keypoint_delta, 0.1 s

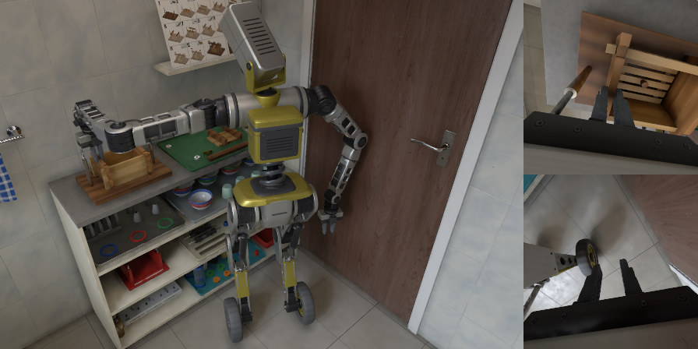R 321 1278 1450, 0 100 0, 96 0 27, 30. L -638 788 1318, 0 100 1, 76 -1 65, 11. Base. Camera 1743, 0 55 84, 100 0 0

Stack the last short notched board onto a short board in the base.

R500500500 L501502499492500491508500506 B500500500
